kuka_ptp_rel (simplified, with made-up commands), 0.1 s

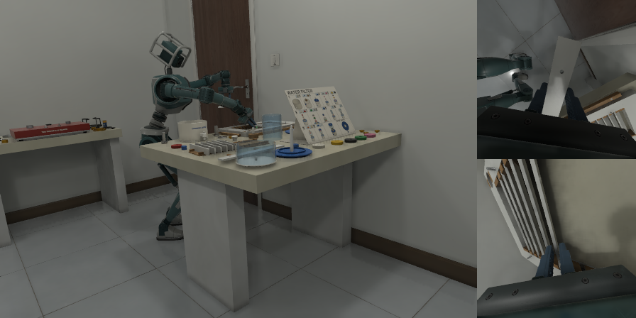R joints 82 39 -100 97 -125 35 -53, 579 -81 769, 55 44 -71, -55 -44 -71, 13. L joints 102 52 -88 115 101 -97 -34, 400 201 912, 0 0 -100, 99 -14 0, 35. Torso joints 261. Base. Camera 447 -2347 1055, 1 97 -22, 100 -2 -6

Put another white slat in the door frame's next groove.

R: PTP_REL {A1 0.56, A2 1.23, A3 0.19, A4 1.76, A5 0.15, A6 0.70, A7 0.16}
L: GRIP(0.0)
